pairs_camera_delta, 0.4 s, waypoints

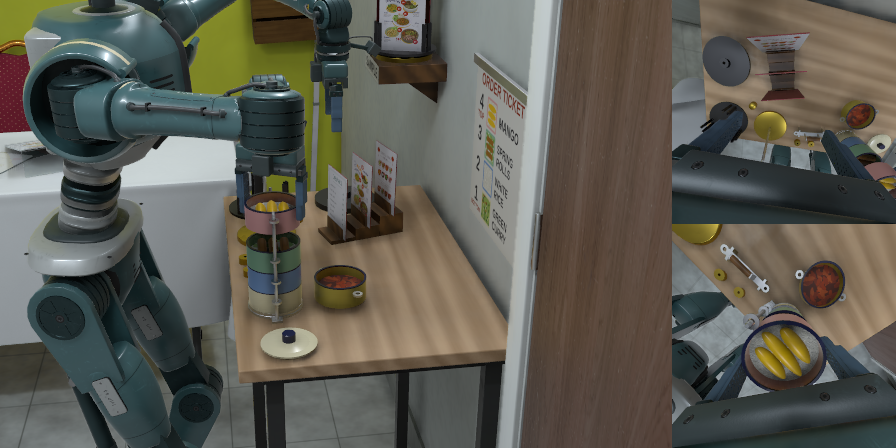R -112 -27 1585, 0 91 41, 95 13 -29, 95. L -5 -216 1830, 1 92 40, 11 40 -91, 110. Base. Camera 812, -1 -91 -41

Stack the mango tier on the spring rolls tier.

R: position x=+0 y=+31 z=+14 grip=-8 | L: position x=+0 y=+0 z=+0 | base forward=+0 left=+0 turn_left=+0.0
